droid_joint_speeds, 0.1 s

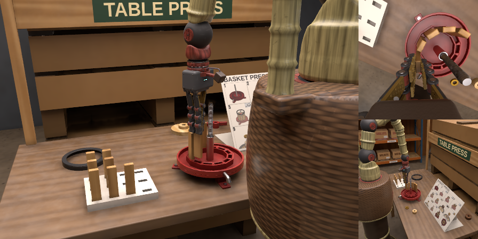R joints -24 13 50 105 0 11 -4, 395 161 177, 0 0 -100, 47 -88 0, 10. Torso joints 420. Base. Camera -479 544 526, 89 -33 -32, -35 -94 -2

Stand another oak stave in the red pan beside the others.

[0.01, 0.00, -0.01, -0.01, 0.01, 0.01, -0.02, 1.00, 0.000, 0.000, 0.000, 0.00]
